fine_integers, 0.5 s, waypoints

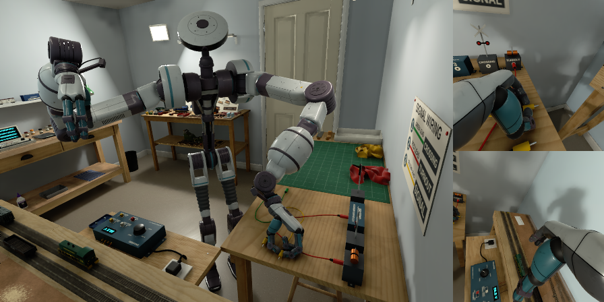R 503 -514 454, 0 0 -100, 100 0 0, 119, tips 21 -14 152, 30 130 154, 6 130 155. L 778 8 -1, 35 -43 -83, -75 -66 2, 0, tips 25 -41 133, 27 -69 135, 9 -54 92. Base. Camera 1325 -326 616, -89 28 -35, 32 94 -8
50323,-51429,45408,22208,22208,-13,11900,2127,-1357,15191,2995,12958,15361,573,13026,15452,77783,768,-104,25342,-11407,7598,7,2493,-4129,13276,2742,-6925,13533,871,-5426,9241,0,0,0

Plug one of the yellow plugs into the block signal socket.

50374,-51430,45397,22208,22209,-17,11900,2125,-1353,15192,2996,12954,15362,572,13023,15453,75463,-501,3232,25355,-11411,7586,0,2440,-4842,13068,2837,-6256,13207,875,-5356,8544,5,4,2
